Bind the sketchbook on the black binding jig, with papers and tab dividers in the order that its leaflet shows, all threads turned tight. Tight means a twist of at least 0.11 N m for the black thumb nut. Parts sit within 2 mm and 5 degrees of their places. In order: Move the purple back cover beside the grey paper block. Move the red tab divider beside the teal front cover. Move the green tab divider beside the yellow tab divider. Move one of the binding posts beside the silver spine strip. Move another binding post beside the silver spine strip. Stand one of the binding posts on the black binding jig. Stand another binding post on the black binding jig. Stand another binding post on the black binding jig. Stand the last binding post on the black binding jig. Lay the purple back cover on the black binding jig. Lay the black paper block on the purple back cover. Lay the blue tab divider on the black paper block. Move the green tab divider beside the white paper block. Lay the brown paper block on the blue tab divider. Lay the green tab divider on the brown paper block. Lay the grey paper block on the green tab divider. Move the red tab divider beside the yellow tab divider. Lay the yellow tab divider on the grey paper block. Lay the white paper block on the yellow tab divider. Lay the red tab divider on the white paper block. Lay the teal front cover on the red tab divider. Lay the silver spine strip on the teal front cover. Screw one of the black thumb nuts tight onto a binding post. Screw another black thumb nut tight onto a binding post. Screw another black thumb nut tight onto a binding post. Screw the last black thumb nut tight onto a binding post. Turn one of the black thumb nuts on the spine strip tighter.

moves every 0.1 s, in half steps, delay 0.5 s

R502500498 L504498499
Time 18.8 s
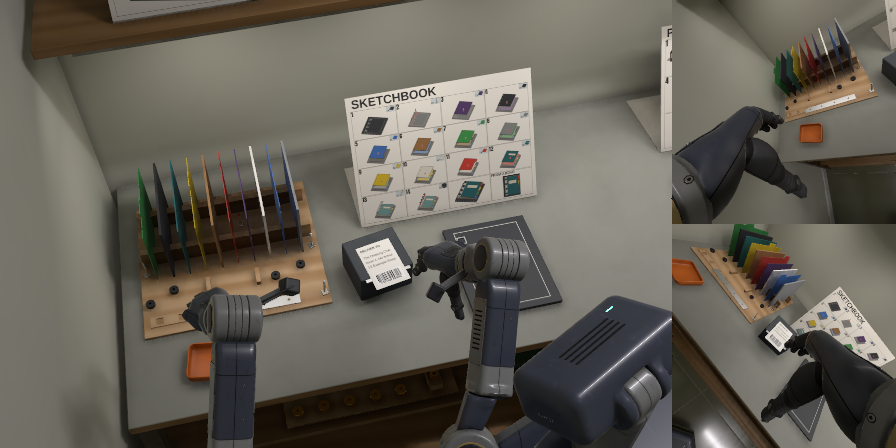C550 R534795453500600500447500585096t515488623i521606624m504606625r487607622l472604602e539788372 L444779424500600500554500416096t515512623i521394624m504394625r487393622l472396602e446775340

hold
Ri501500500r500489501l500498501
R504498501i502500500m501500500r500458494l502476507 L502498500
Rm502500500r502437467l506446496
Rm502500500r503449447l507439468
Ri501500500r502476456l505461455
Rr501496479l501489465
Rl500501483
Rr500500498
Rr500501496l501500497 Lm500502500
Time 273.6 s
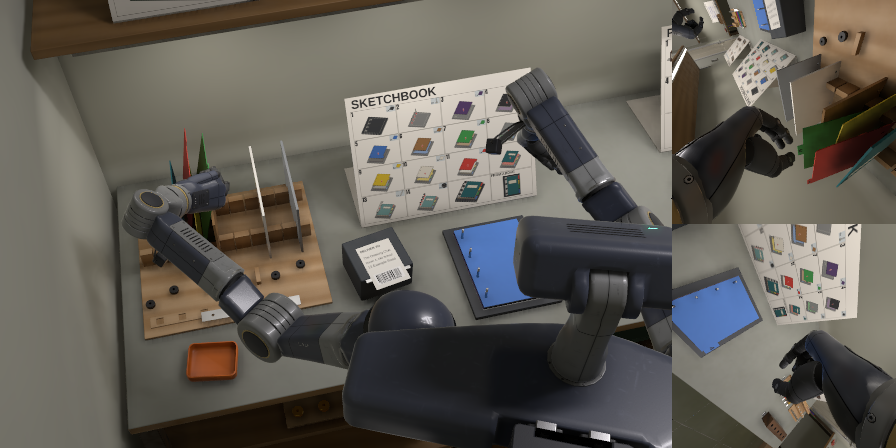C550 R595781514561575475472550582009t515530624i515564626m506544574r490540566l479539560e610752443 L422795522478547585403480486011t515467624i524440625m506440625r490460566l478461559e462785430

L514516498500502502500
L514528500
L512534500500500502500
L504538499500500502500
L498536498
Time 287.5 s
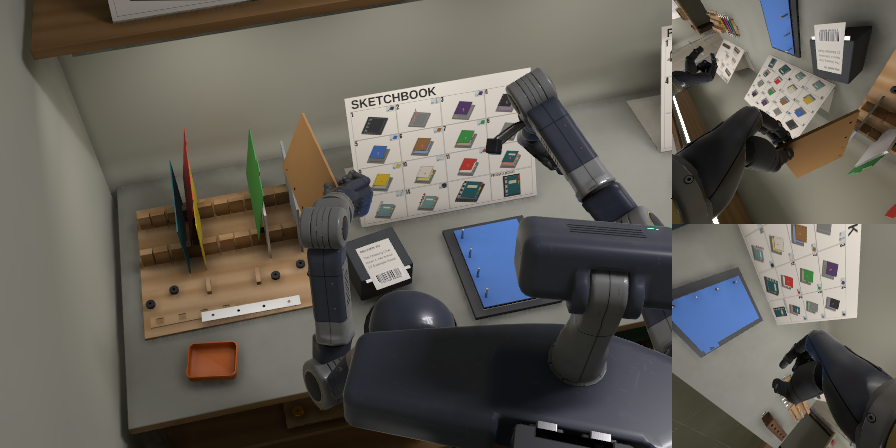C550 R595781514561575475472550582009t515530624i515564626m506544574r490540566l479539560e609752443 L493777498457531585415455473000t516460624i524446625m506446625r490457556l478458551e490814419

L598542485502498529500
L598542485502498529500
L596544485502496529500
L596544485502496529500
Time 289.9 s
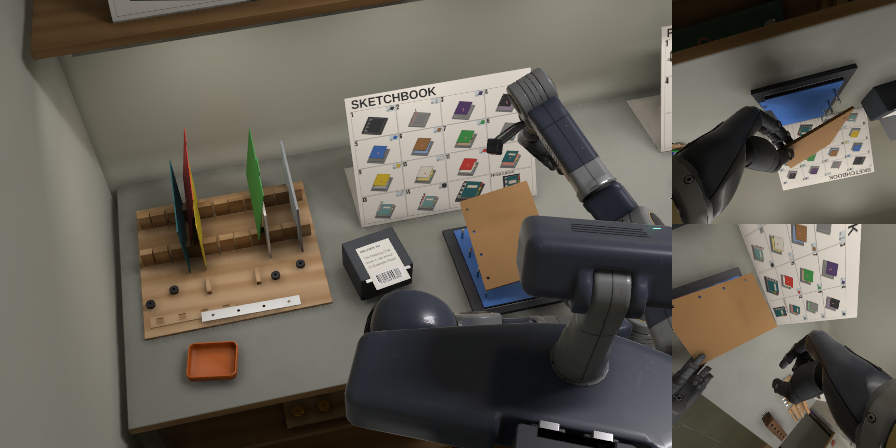C550 R595781513561575475472550582009t515530624i515564626m506544574r490540566l479539560e609752443 L594825487443476579491407465000t516461624i524446625m506447624r490457556l478458551e549803432

L496500499
Lt501469484i497515493m502510495
hold
hold
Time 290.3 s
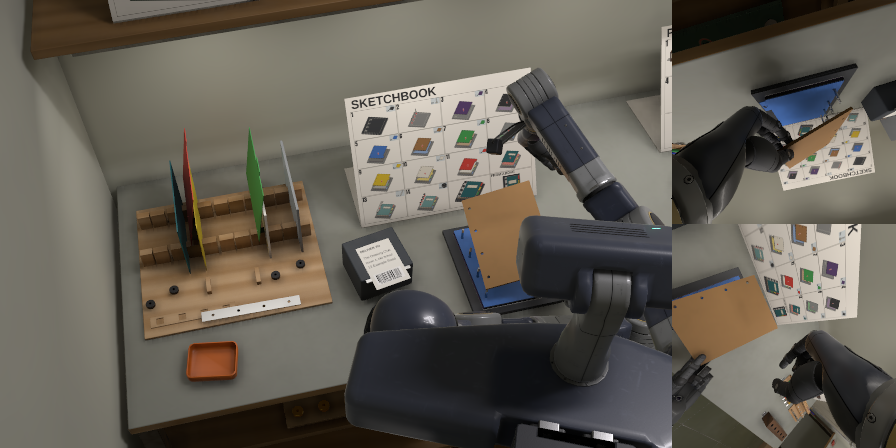C550 R595781513561575475472550582009t515530624i515564626m506544574r490540566l479539560e609752443 L594825487444476579491407465000t515461624i524446625m503448624r490457556l478458551e549803432

Lt499482493i496507497m499501500
Lt499481492
Lm499502499
Lm499505497
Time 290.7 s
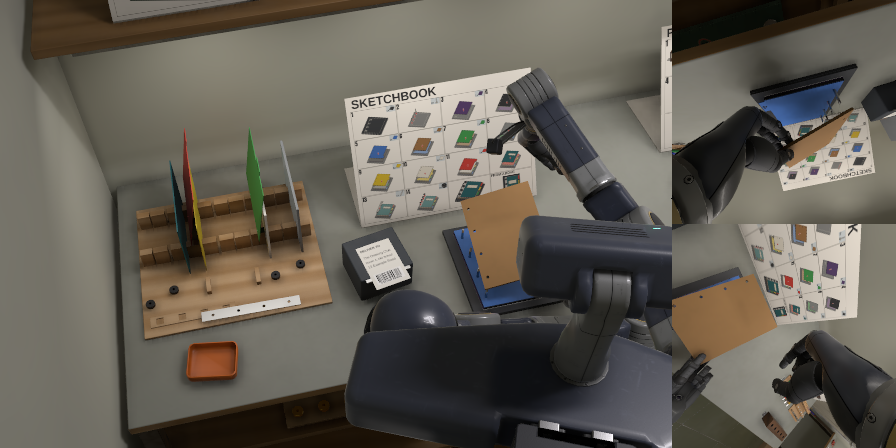C550 R595781513561575475472550582009t515530624i515564626m506544574r490540566l479539560e609752443 L594826487444476579491407465000t515461624i525447625m504447624r490457556l478458551e549803432

Lt501482493m500507496
Lm502509495
hold
hold
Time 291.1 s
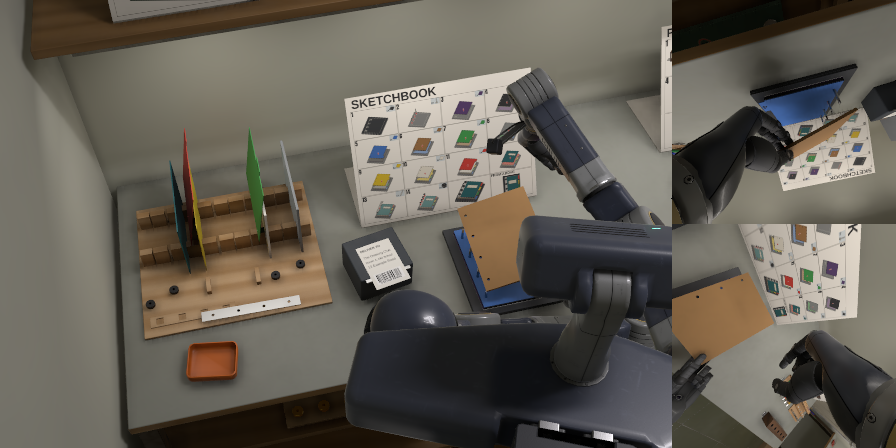C550 R595781513561575475472550582009t515530624i515564626m506544574r490540566l479539560e609752443 L594826487444476579491407465001t514461624i522446625m502445625r490457556l478458551e549803432

hold
hold
hold
hold
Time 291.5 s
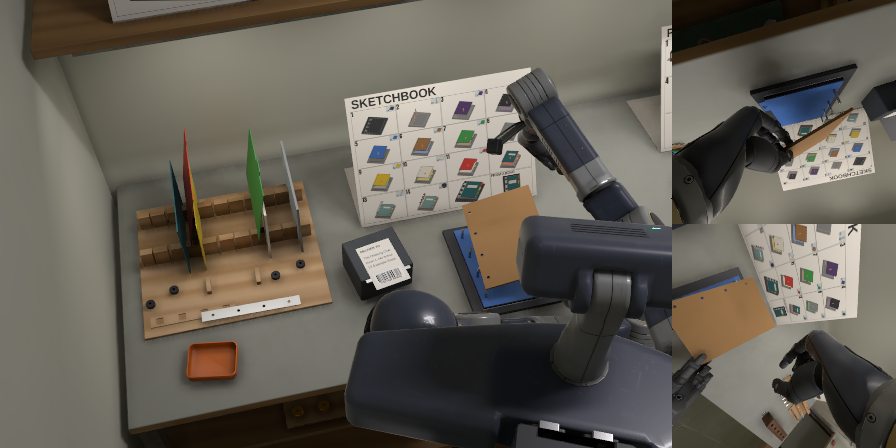C550 R595781513561575475472550582009t515530624i515564626m506544574r490540566l479539560e609752443 L594826487444476579491407465000t514462624i522446625m502447624r490457556l478458551e549803432

L500504500498498502500
L500512500495496505500
L500516500493494507500
L500520500489494506500
L500516500491494507500
L500514500493496505500
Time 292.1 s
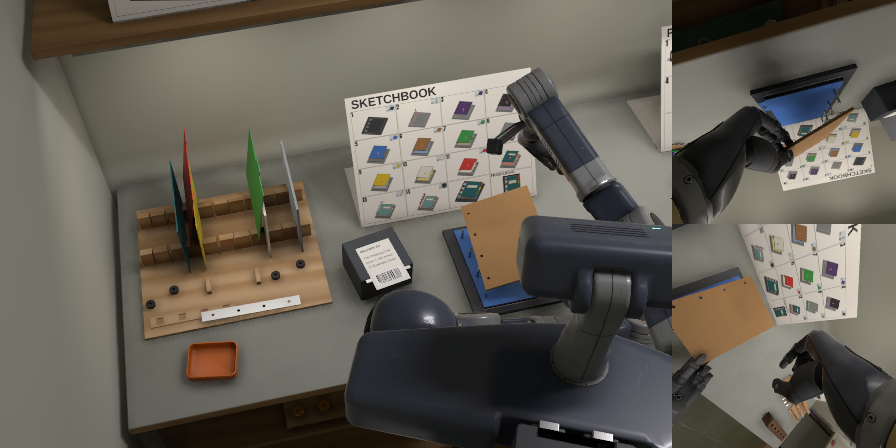C550 R595781513561575475472550582009t515530624i515564626m506544574r490540566l479539560e609752443 L594826487443476579491407465000t514462624i522446625m502447624r490457556l478458551e549803432

L498506500495498503500
L498500498
hold
hold
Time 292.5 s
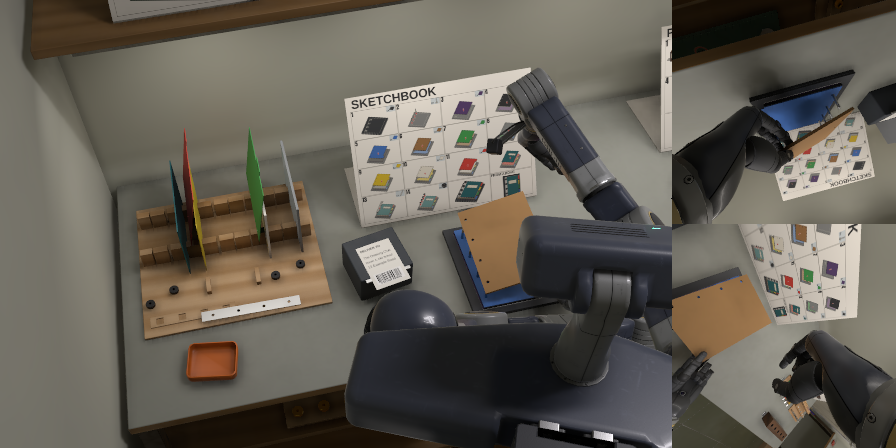C550 R595781513561575475472550582009t515530624i515564626m506544574r490540566l479539560e609752443 L594830488441479578497404471000t514462624i522446625m502447624r490457556l478458551e553801431

hold
hold
hold
L500500498500498500500
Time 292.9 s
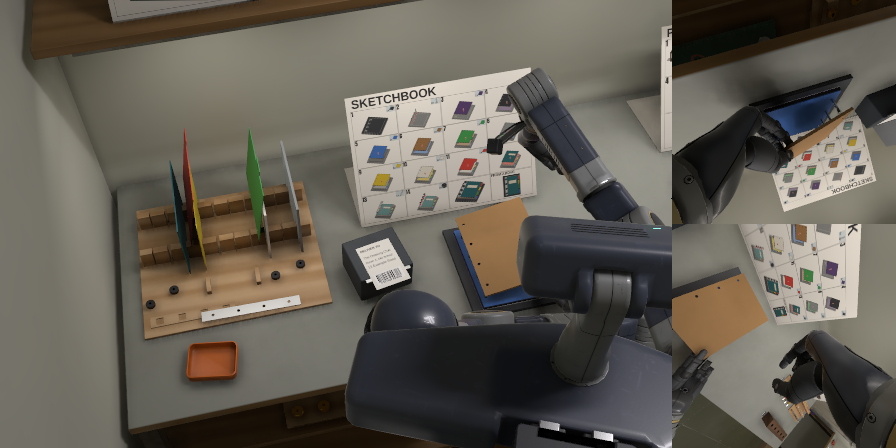C550 R595781513561575475472550582009t515530624i515564626m506544574r490540566l479539560e609752443 L594831488440480578499403474000t514462624i522446625m502447624r490457556l478458551e554800431

L500504500
L500504500
L498506498500500500500
L498508498
L498508498
L498508498
L498506498
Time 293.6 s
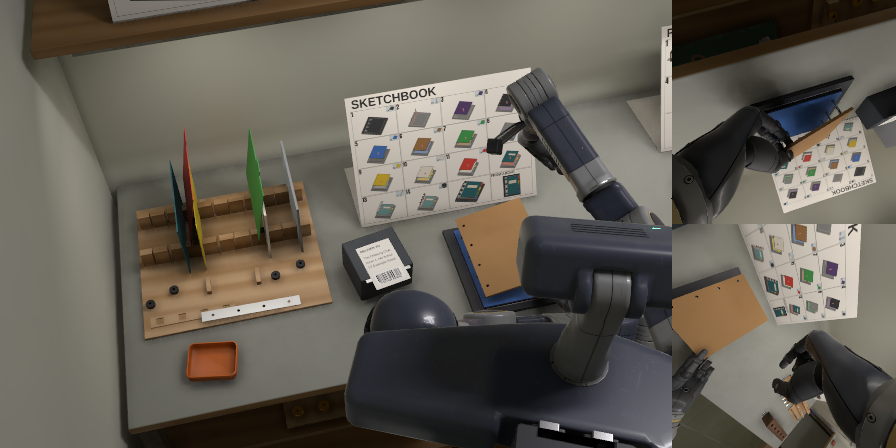C550 R595781513561575475472550582009t515530624i515564626m506544574r490540566l479539560e609752443 L594832488440480577499403475000t514462624i522446625m502447624r490457556l478458551e555800431

L498504498
L500500498
hold
hold
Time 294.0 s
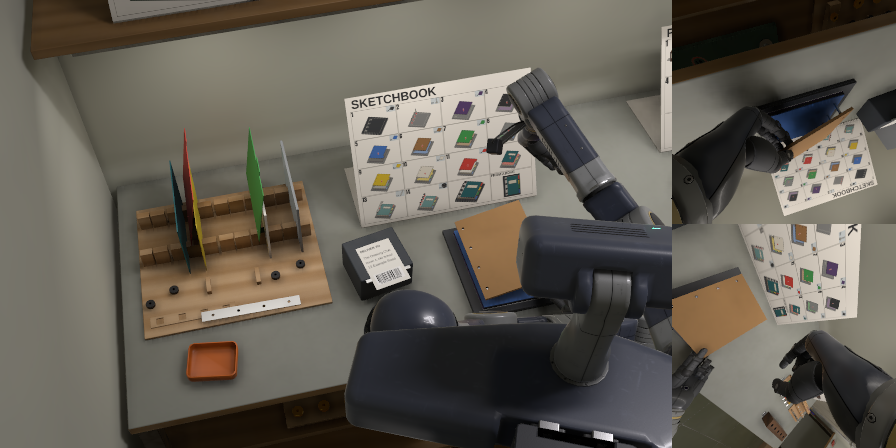C550 R595781513561575475472550582009t515530624i515564626m506544574r490540566l479539560e609752443 L594835488440481577499403475000t514462624i522446625m502447624r490457556l478458551e555800430

hold
L498498498501500496500
L496498497501500494500
L496498497501500492500
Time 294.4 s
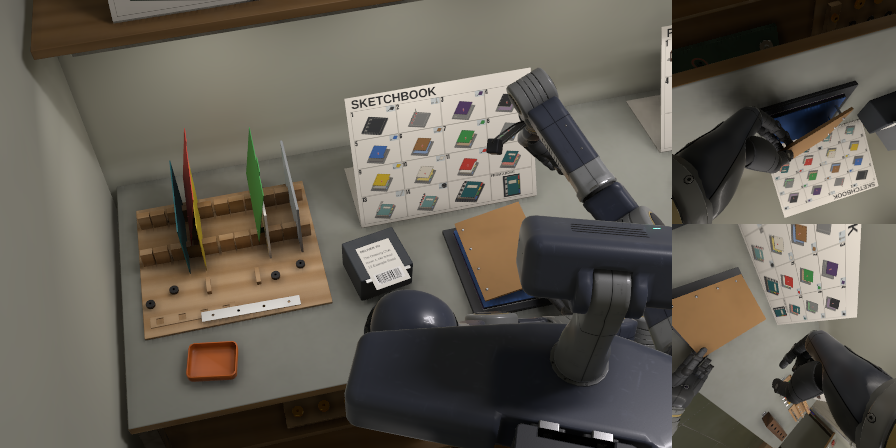C550 R595781513561575475472550582009t515530624i515564626m506544574r490540566l479539560e609752443 L594835488440481577499403475000t514462624i522446625m502447624r490457556l478458551e556800430

L496498497503500492500
hold
hold
L498498498500500500500
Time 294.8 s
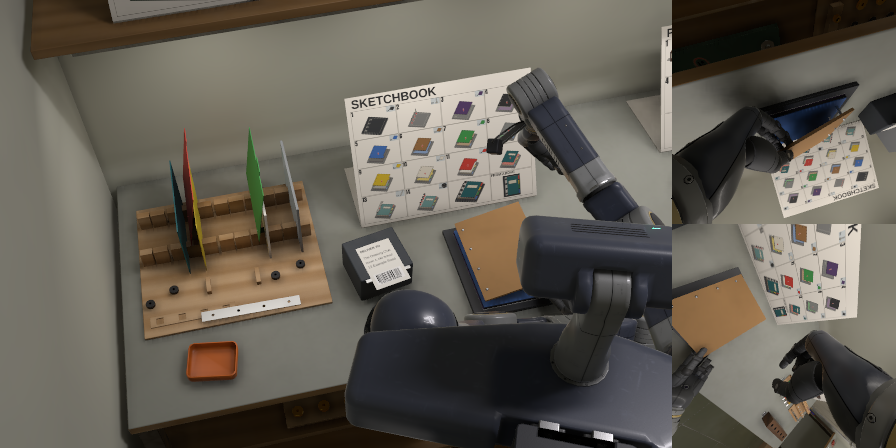C550 R595781513561575475472550582009t515530624i515564626m506544574r490540566l479539560e609752443 L594835488439482577496403475000t514462624i522446625m502447624r490457556l478458551e555801430

hold
hold
Lt500486495i499506498m501501500
Lt500495498i500502499m500501500
Lt500501500i500499500m500499500
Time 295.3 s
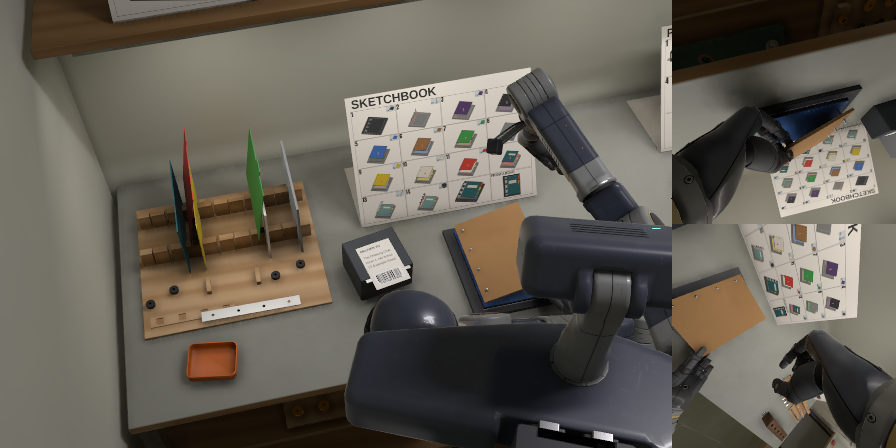C550 R595781513561575475472550582009t515530624i515564626m506544574r490540566l479539560e609752443 L594835488439484577493404474000t514462624i522446625m502447624r490457556l478458551e553802431

Lt500502500i500498500m499499500
Lt500503500i500497500m499497500
L500500498i500497500m499497500
hold
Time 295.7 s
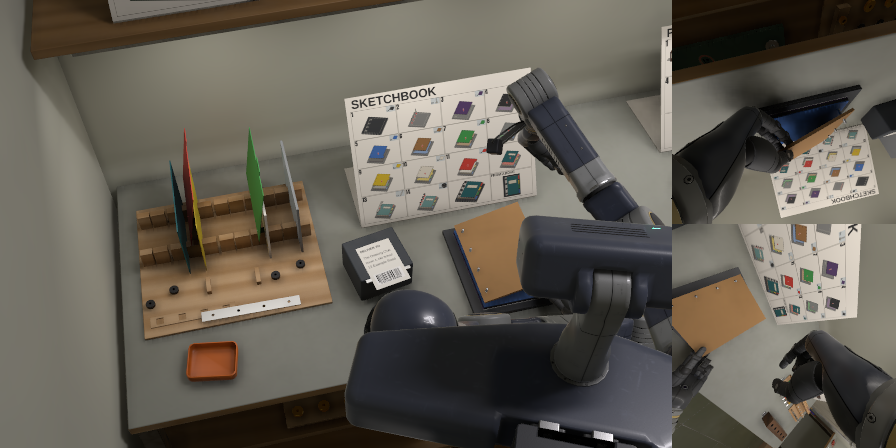C550 R595781513561575475472550582009t515530624i515564626m506544574r490540566l479539560e609752443 L594835488439484577493404474001t514462624i522445625m503446625r490457556l478458551e553802431

hold
hold
Lm500500499
L500498500
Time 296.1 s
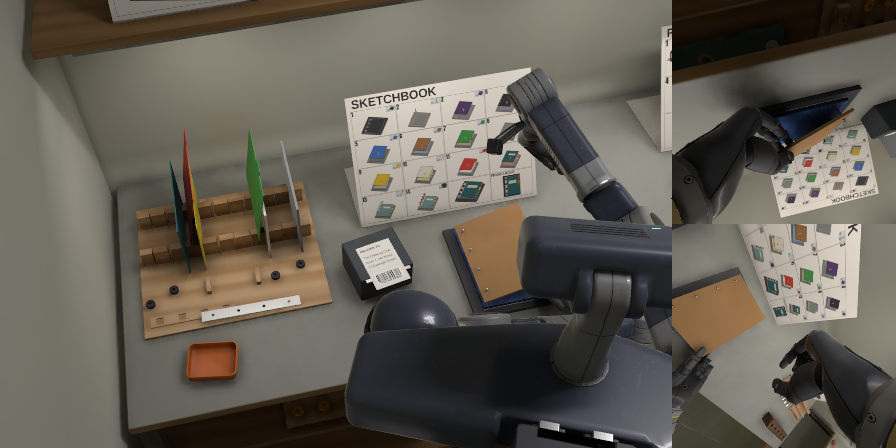C550 R595781513561575475472550582009t515530624i515564626m506544574r490540566l479539560e609752443 L594835488439484577493404474008t514465624i522442625m502443624r490457556l478458551e553801431

L502498511500504500500
L511498522500508500500
L529498523500514500500m501501500
L544494515500520500500
L542474505500518498500i500501500m501502500
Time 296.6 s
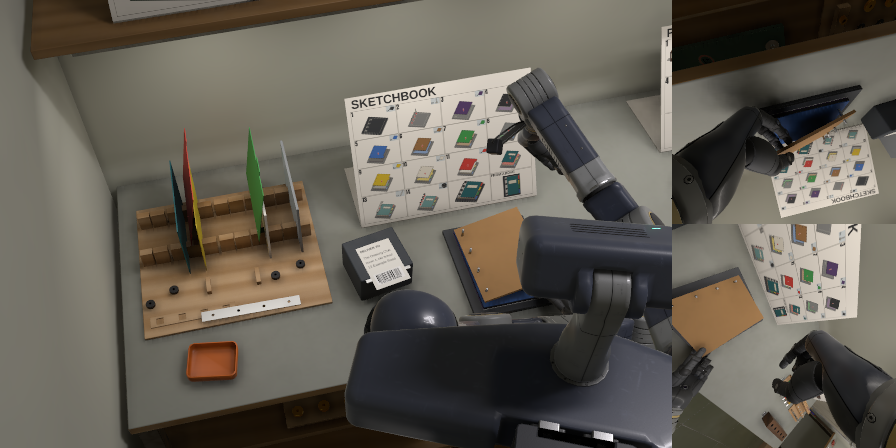C550 R595781513561575475472550582009t515530624i515564626m506544574r490540566l479539560e609752443 L594836488439484577493404474010t514466624i522441625m501441624r490457556l478458551e553801431

L525450496500514498500m500502500
L501428494500508498500t500501500i501500500m501499501r500502503l500501501
L477420494499502494500t501501500i501499500m502498501r500502506l501502505
L447426502500500488500m502497501r500502506l500502504
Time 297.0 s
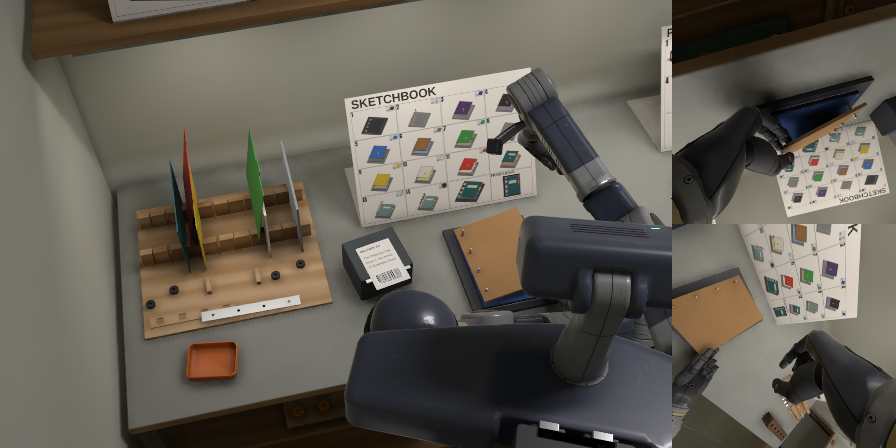C550 R595781514561575475472550582009t515530624i515564626m506544574r490540566l479539560e609752443 L599835492445484582491404475010t514466624i522441625m502442624r490457556l478458551e556799431

L421438512499500482500i501499500m502498501r500500503l501502504
L408444516499500480500m502498500r500500502l500501505
L406446516499500480500i500499500m502499500r500500502
L408446516499500478500r500500502e421522498
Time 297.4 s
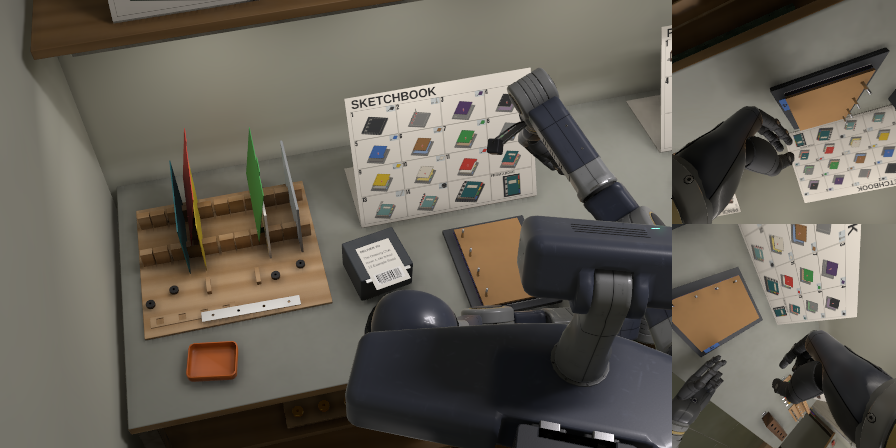C550 R595781513561575475472550582009t515530624i515564626m506544574r490540566l479539560e609752443 L603823492452485586487404476009t514466624i523442625m503443624r490459557l478459551e551800435

L408446518501500478500r500500502e428520493
L408446518501500480500r500500502
L410448516499500480500r500500502
L410448516499500478500
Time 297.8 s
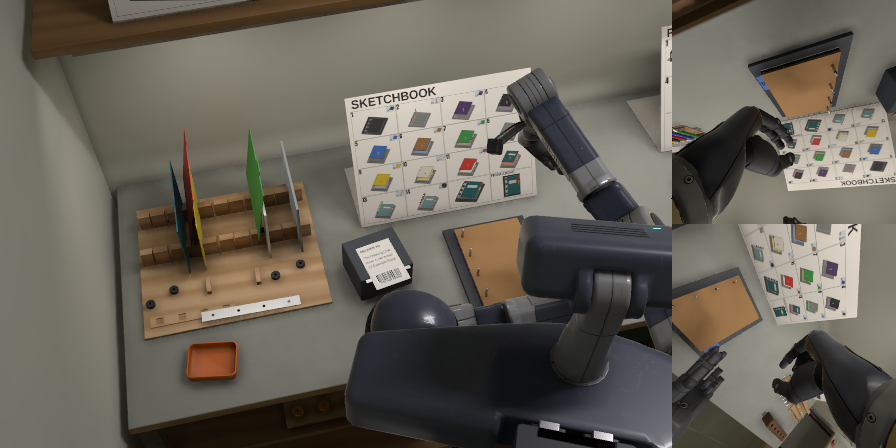C550 R595781514561575475472550582009t515530624i515564626m506544574r490540566l479539560e609752443 L586810495451493587473406478012t515467624i524440625m505440625r490460563l478461558e532807437

L408446516499500478500
L410446516499502478500
L410446518499502480500
L410446518499500480500
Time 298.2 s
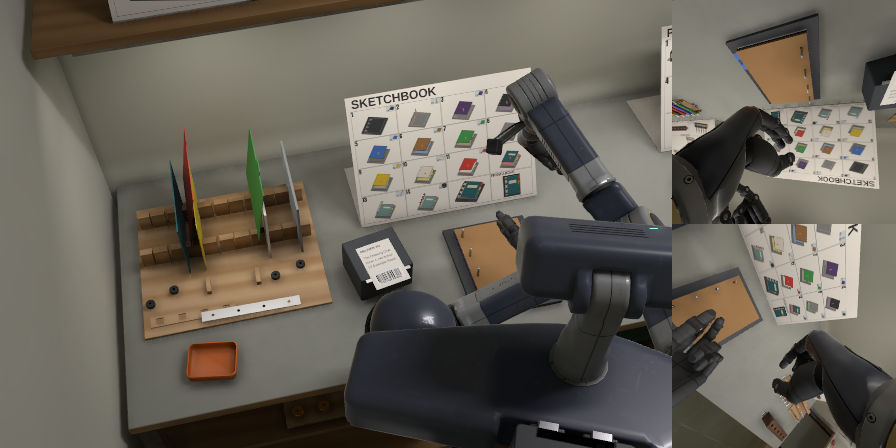C550 R595781513561575475472550582009t515530624i515564626m506544574r490540566l479539560e609752443 L566799499452502588457412479012t515467624i523440625m506440625r490460565l478461559e518811434

L410446516499500478500
L408450516498500477500
L404454515498502477500
L402464515500502476500
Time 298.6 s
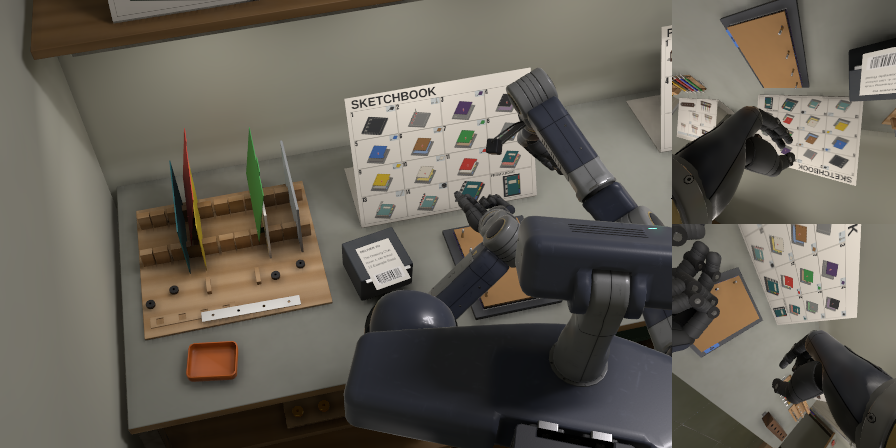C550 R595781513561575475472550582009t515530624i515564626m506544574r490540566l479539560e609752443 L545788504455512588442421481012t515467624i523440625m506440625r490460566l478461559e509813431

L399474514500500476500
L397488512498500475500
L397500510498502473500
L399512508498502473500
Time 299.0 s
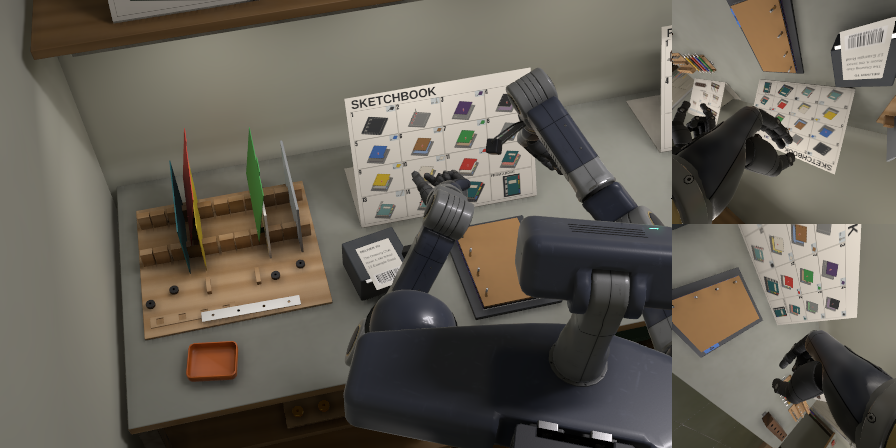C550 R595781514561575475472550582009t515530624i515564626m506544574r490540566l479539560e609752443 L525777508458521588429431483012t515467624i523440625m506440625r490460566l478461559e502810434

L399520508500502476500
L400526506500502476500
L400528504498502475500
L400528504498502475500
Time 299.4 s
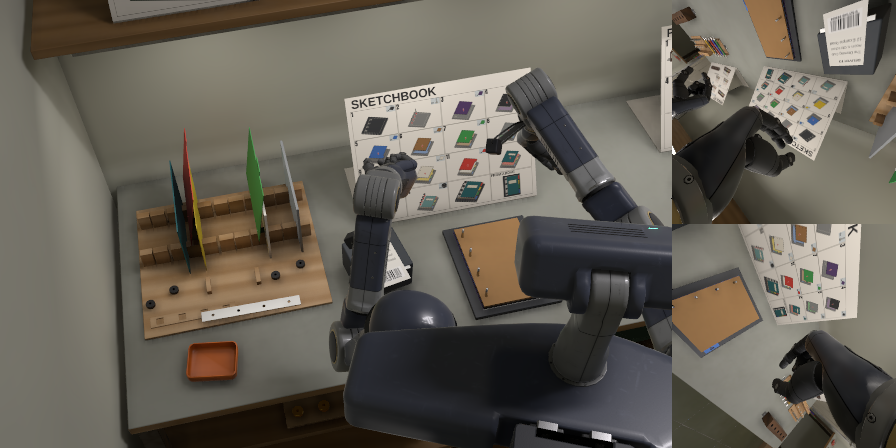C550 R595781514561575475472550582009t515530624i515564626m506544574r490540566l479539560e609752443 L502773511464530588417446484012t515467624i523440625m506440625r490460566l478461559e494809432

L400530506498500475500
L402530507498500475500
L408530508499502478500
L430534519501502484500
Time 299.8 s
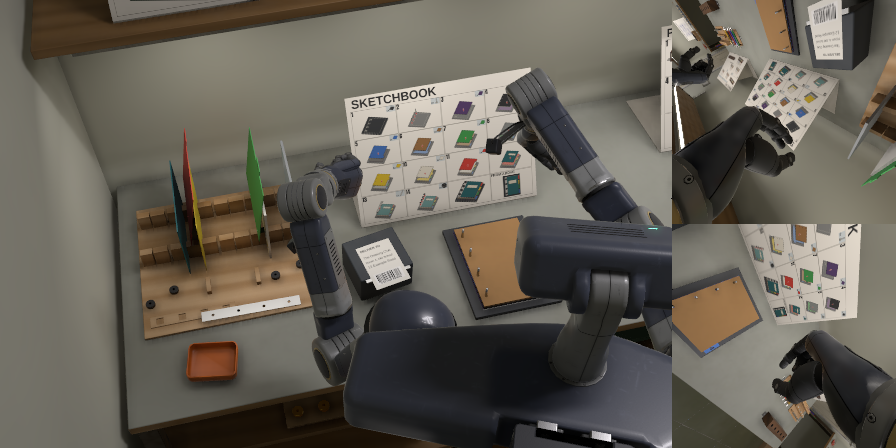C550 R595781514561575475472550582009t515530624i515564626m506544574r490540566l479539560e609752443 L480779514472537589408463486012t515467624i523440625m506440625r490460566l478461559e489808429

L457536532499500492500
L481530531
L494522523
L500512512
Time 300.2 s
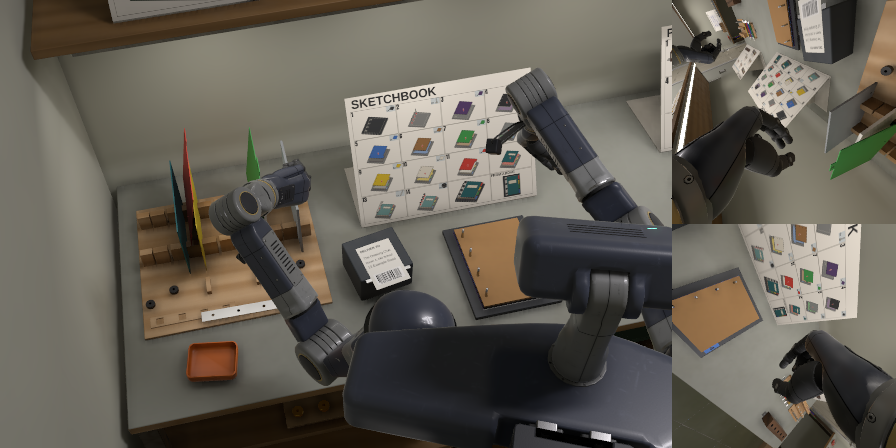C550 R595781514561575475472550582009t515530624i515564626m506544574r490540566l479539560e609752443 L458786516481543588402482488012t515467624i523440625m506440625r490460566l478461559e481804430

hold
hold
hold
hold
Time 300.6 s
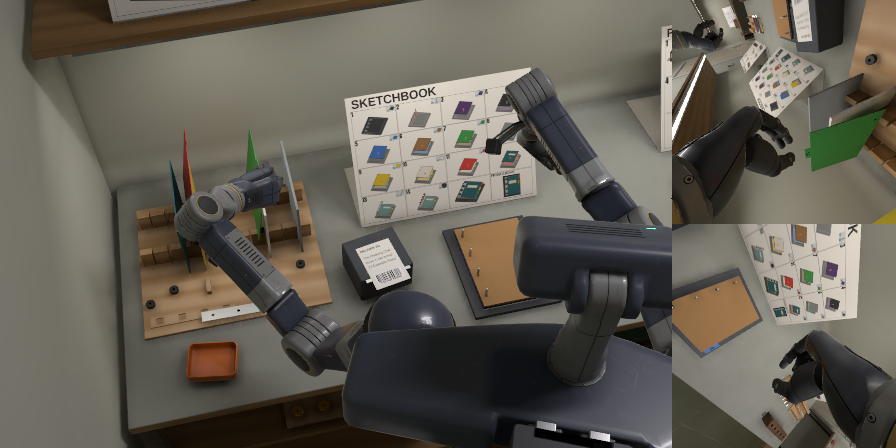C550 R595781514561575475472550582009t515530624i515564626m506544574r490540566l479539560e610752443 L449793522484544588401488489012t515467624i523440625m506440625r490460566l478461559e479801432

hold
hold
L505496497
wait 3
L506508499
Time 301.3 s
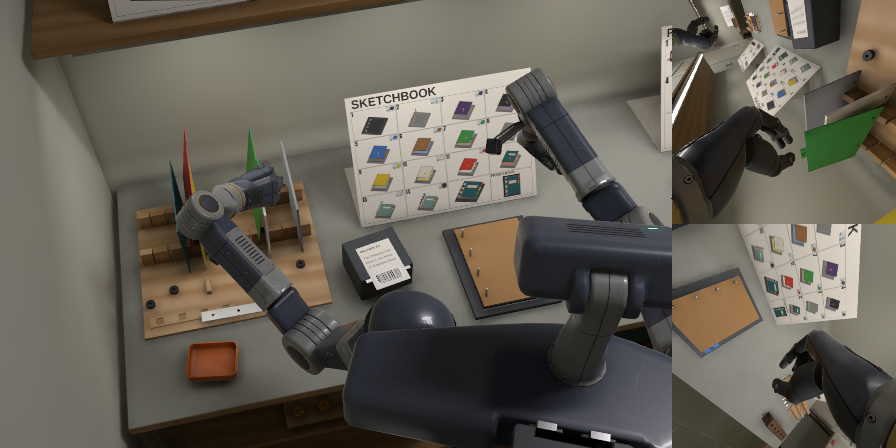C550 R595781514561575475472550582009t515530624i515564626m506544574r490540566l479539560e610752443 L449794524484544588401487488012t515467624i523440625m506440625r490460566l478461559e479801432

L508518501
L510528504
L508534503
L502538500
L496538497
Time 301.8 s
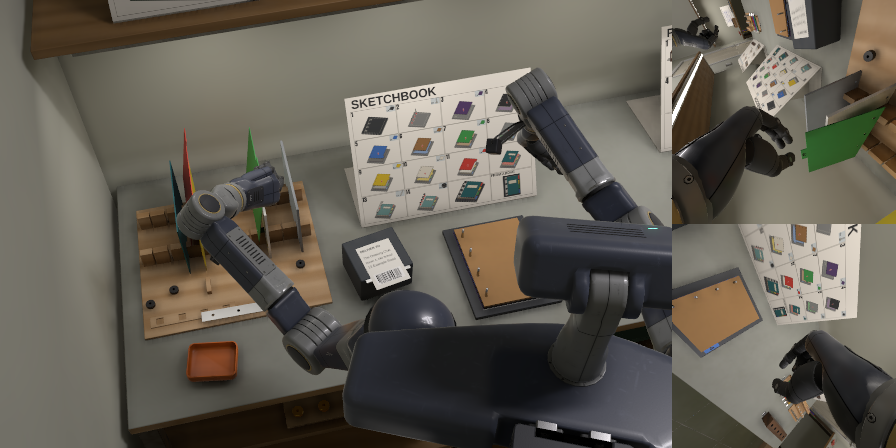C550 R595781514561575475472550582009t515530624i515564626m506544574r490540566l479539560e610752443 L449794524484544588401487488012t515467624i523440625m506440625r490460566l478461559e479801432

L497530495500498502500
L497522495
L501510496
L500502498
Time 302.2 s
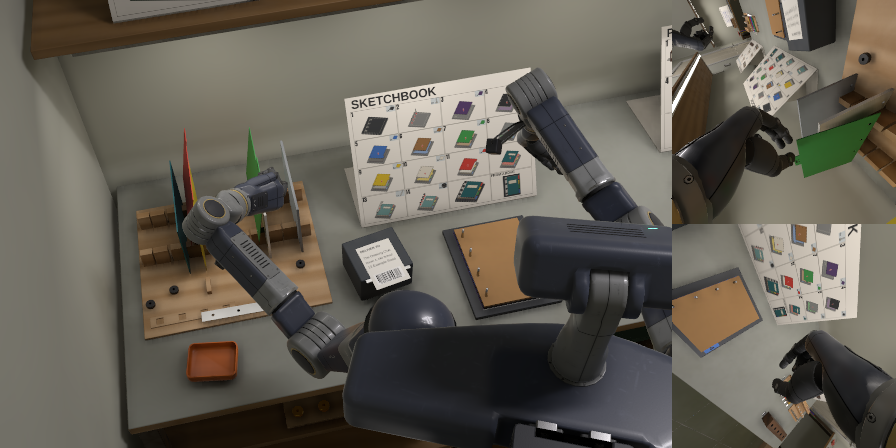C550 R595781514561575475472550582009t515530624i515564626m506544574r490540566l479539560e610752443 L451802525484544588401487489012t515467624i523440625m506440625r490460566l478461559e482804431

hold
hold
Lt501492500i498506500m498508499
Lt503482496i497512495
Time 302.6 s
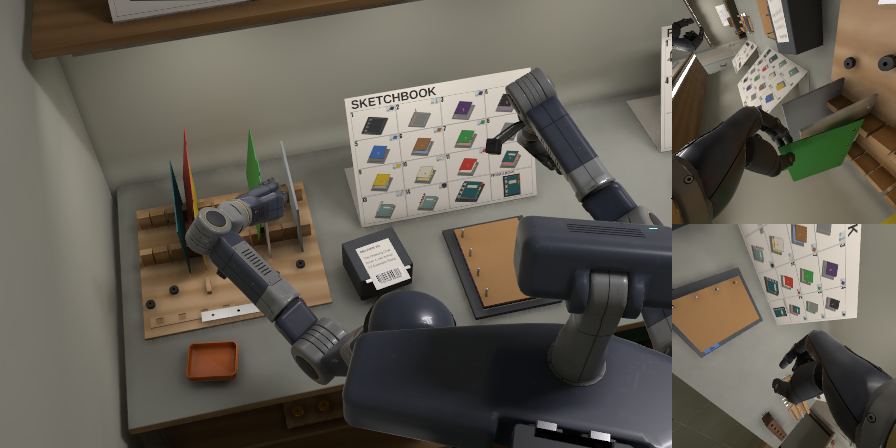C550 R595781514561575475472550582009t515530624i515564626m506544574r490540566l479539560e610752443 L450808525483545588402487488012t515467624i523440625m506440625r490460566l478461559e483805429

Li498513495
Lt502487495i499510496
Lt503481490i499512494m500505498
Lt504476487m500507497
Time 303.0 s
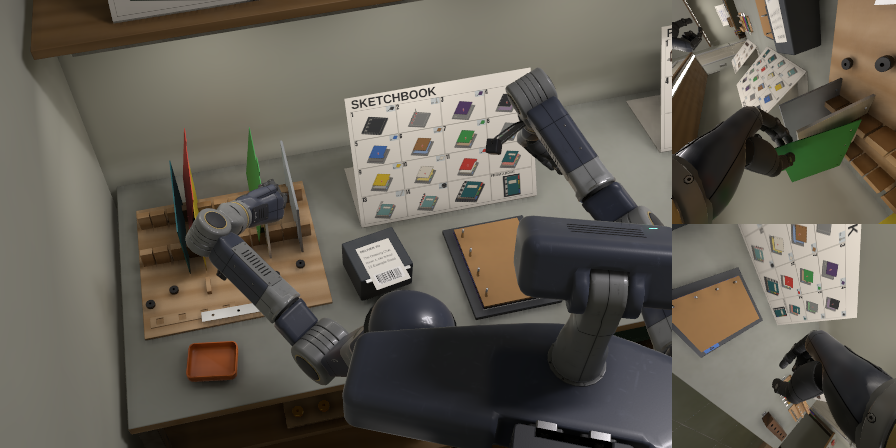C550 R595781514561575475472550582009t515530624i515564626m506544574r490540566l479539560e610752443 L450808525483545588402487488010t515466625i523441625m506441625r490460566l478461559e483805429

Lt504471483m500508495
Lm500510494
Lm501511493
Lt504473485i499513494
hold
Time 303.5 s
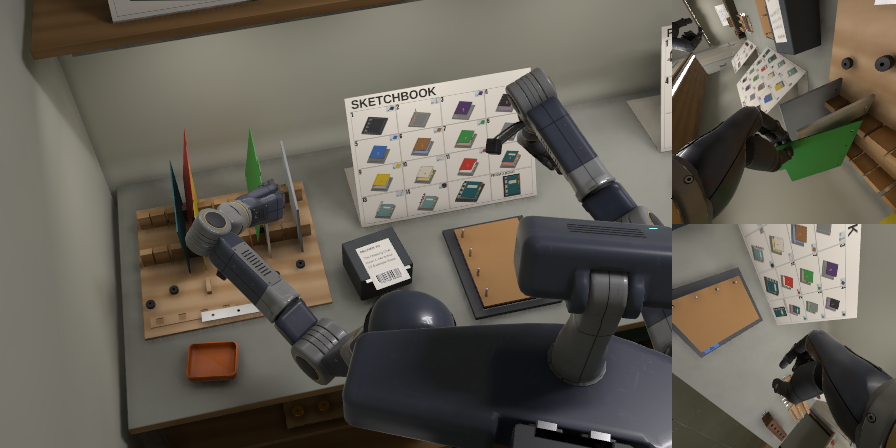C550 R595781514561575475472550582009t515530624i515564626m506544574r490540566l479539560e610752443 L450808525483545588402487488000t517457623i521447623m504446625r490460566l478461559e483805429

hold
L503482496
L503464496
L503440496
L503424492
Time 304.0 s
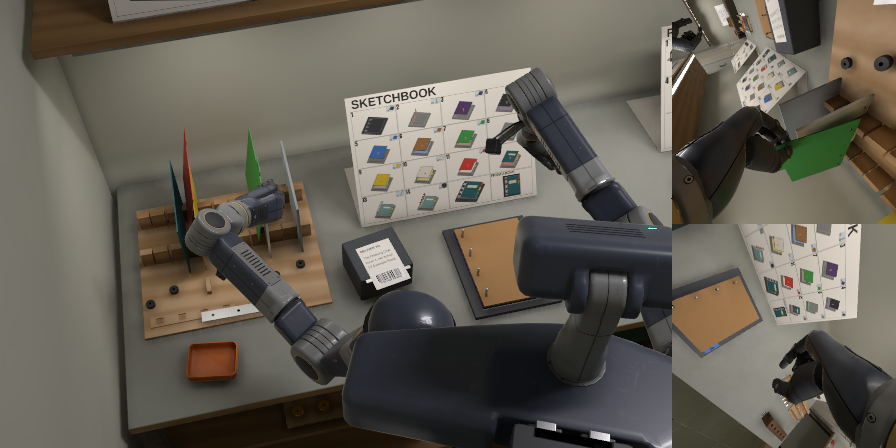C550 R595781514561575475472550582009t515530624i515564626m506544574r490540566l479539560e610752443 L449808525483545588402486488000t516457622i521446623m504446624r490460566l478461559e483805429

L505410483
L509404471
L522408463500500502500
L540422462499500506500
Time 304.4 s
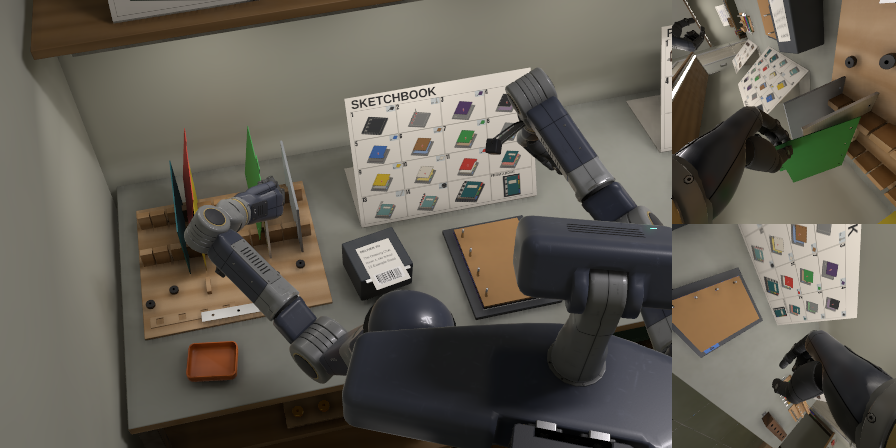C550 R595781514561575475472550582009t515530624i515564626m506544574r490540566l479539560e610752443 L450803525483545588402486488000t517456622i522446623m504446624r490460566l478461559e481803431

L570458467498500512500
L595494475499500518500
L607512478499500520500
L609514479497500520500
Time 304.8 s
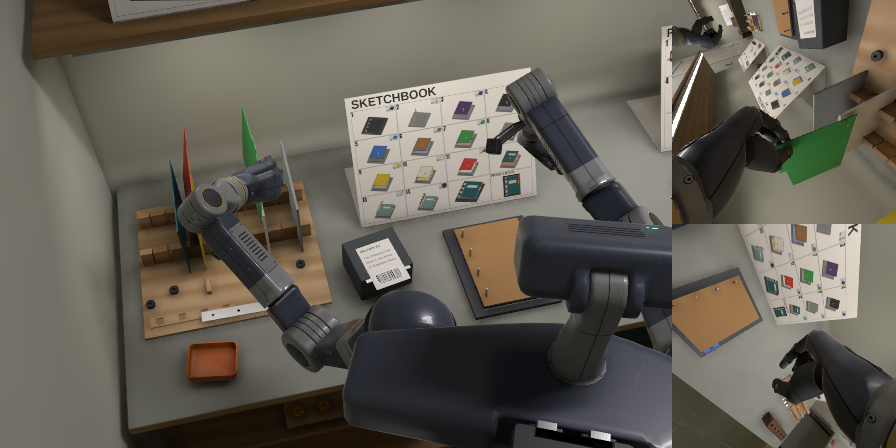C550 R595781514561575475472550582009t515530624i515564626m506544574r490540566l479539560e610752443 L451784520483545588402486488000t517456622i522446623m504446623r490460566l478461559e478799434

L607516476497500520500
L605518476497500520500
L605520478497500522500
L605524478496500526500
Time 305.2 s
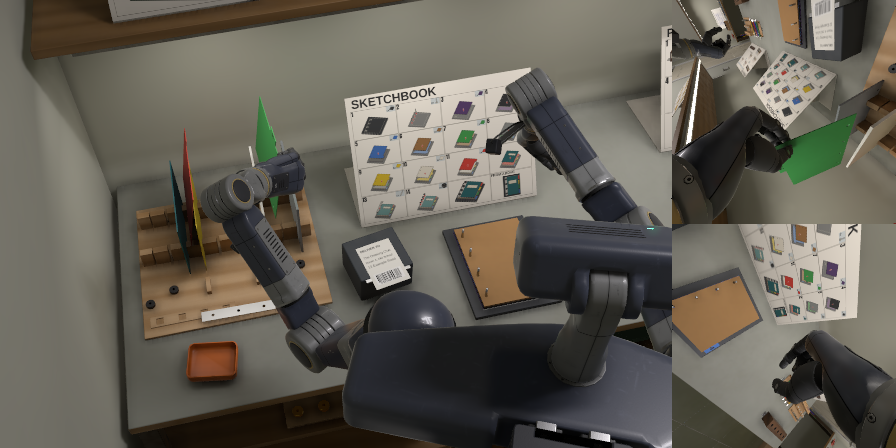C550 R595781514561575475472550582009t515530624i515564626m506544574r490540566l479539560e610752443 L467777514478544587404476487000t517456622i522446623m504446623r490460566l478461559e485805431

L605530478496498528500
L603536478496498528500
L601538478496500528500
L601538478497500530500
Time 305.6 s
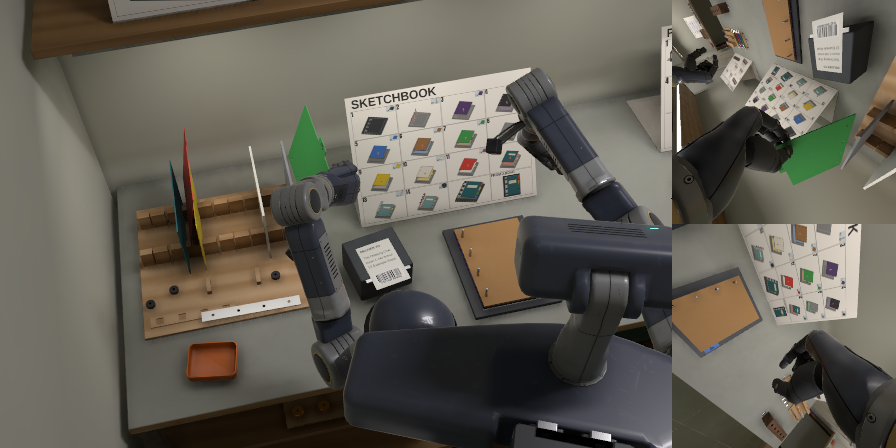C550 R595781513561575475472550582009t515530624i515564626m506544574r490540566l479539560e609752443 L490781509470542586409461488000t517456622i522445623m504446623r490460566l478461559e494812427

L600538479497498532500
L598538479495498530500
L598540479495498530500
L599540477495498530500
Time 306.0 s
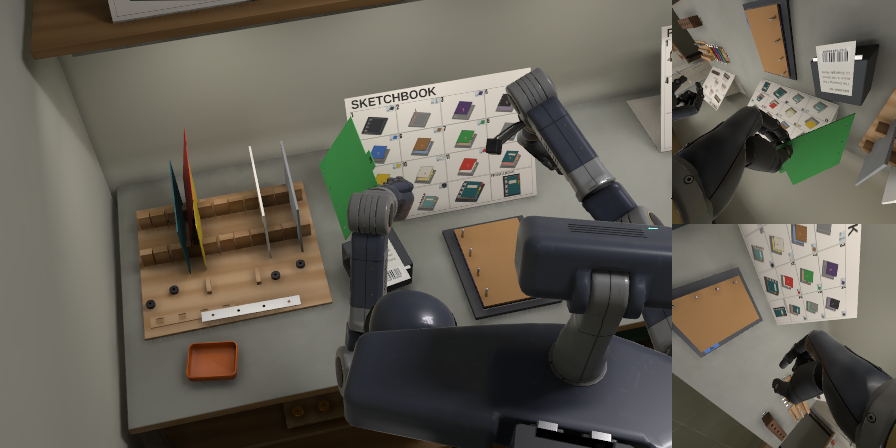C550 R595781514561575475472550582009t515530624i515564626m506544574r490540566l479539560e609752443 L513789505461537584419442488000t517456622i522445623m504447623r490460566l478461559e502816423

L601540478495500530500
L600540479497500530500
L598540479497498530500
L597540479495498530500
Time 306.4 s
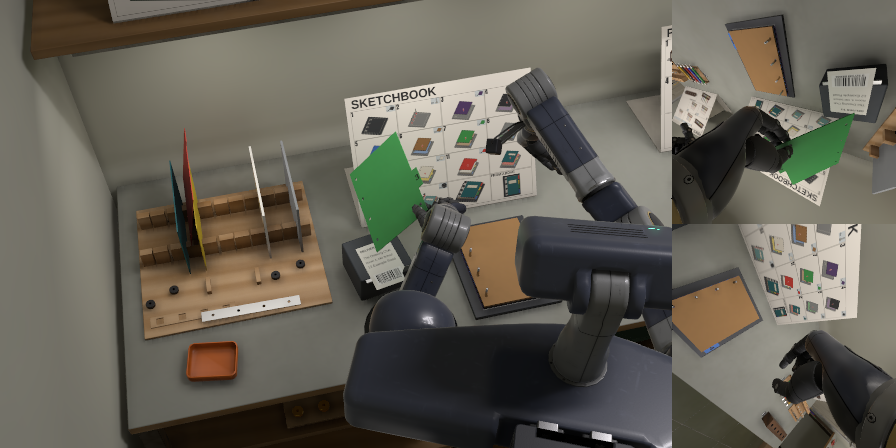C550 R595781513561575475472550582009t515530624i515564626m506544574r490540566l479539560e609752443 L534797501452530583435425490000t517456622i522445623m504447623r490460566l478461559e509816424

L595538479495498530500
L590536480496500528500
L578532482496500524500
L563526484495500519500
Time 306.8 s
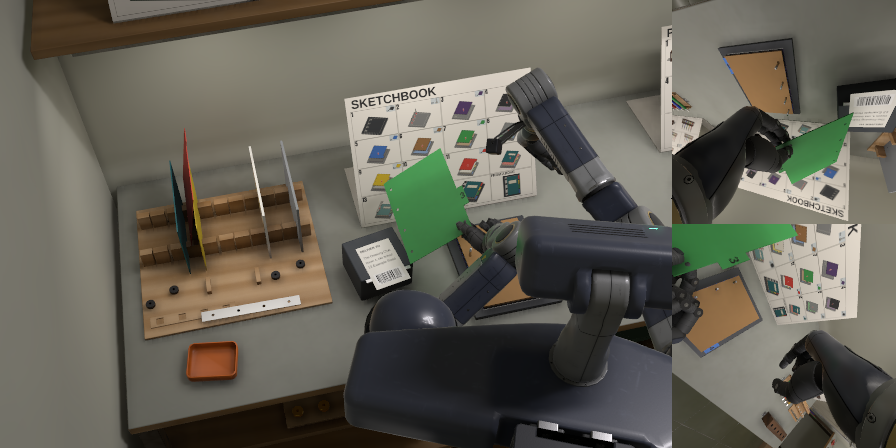C550 R595781514561575475472550582009t515530624i515564626m506544574r490540566l479539560e609752443 L556806496445520581455411491000t517456622i522445623m504447623r490460566l478461559e519813432

L549520485496500515500
L543516487498500514500
L541516486498500514500
L538514488498500512500
